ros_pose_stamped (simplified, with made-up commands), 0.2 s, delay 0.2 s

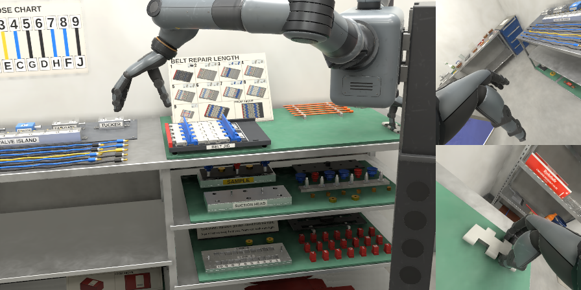R -44 -511 27, 0 -1 -100, -87 -50 0, 35, tips 16 20 124, 26 71 125, 6 71 125, -15 71 121. L 542 404 303, 0 0 -100, -92 -39 0, 96, tips 17 13 122, 29 -106 123, 6 -107 125, -18 -107 121. Base. Camera -87 1515 598, 35 -89 -31, -93 -35 -3
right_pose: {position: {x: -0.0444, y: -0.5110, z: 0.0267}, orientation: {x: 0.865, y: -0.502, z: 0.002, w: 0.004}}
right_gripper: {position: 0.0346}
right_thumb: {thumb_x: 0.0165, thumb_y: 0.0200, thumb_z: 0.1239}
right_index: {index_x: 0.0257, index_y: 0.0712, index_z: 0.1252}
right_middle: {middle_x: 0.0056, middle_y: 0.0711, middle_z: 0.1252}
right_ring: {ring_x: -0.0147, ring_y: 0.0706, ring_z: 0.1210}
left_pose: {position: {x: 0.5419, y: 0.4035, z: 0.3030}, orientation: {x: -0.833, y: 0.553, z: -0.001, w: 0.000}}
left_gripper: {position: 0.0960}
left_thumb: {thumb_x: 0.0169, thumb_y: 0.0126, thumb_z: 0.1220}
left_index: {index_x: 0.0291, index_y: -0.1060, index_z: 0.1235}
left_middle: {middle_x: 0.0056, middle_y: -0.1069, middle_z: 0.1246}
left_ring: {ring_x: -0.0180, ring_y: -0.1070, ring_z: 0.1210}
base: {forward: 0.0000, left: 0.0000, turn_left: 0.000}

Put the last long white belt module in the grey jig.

right_pose: {position: {x: -0.0437, y: -0.5108, z: 0.0245}, orientation: {x: 0.865, y: -0.502, z: 0.002, w: 0.004}}
right_gripper: {position: 0.0180}
right_thumb: {thumb_x: 0.0181, thumb_y: 0.0378, thumb_z: 0.1195}
right_index: {index_x: 0.0248, index_y: 0.0621, index_z: 0.1222}
right_middle: {middle_x: 0.0056, middle_y: 0.0663, middle_z: 0.1231}
right_ring: {ring_x: -0.0148, ring_y: 0.0667, ring_z: 0.1209}
left_pose: {position: {x: 0.5417, y: 0.4036, z: 0.3028}, orientation: {x: -0.833, y: 0.553, z: -0.001, w: 0.000}}
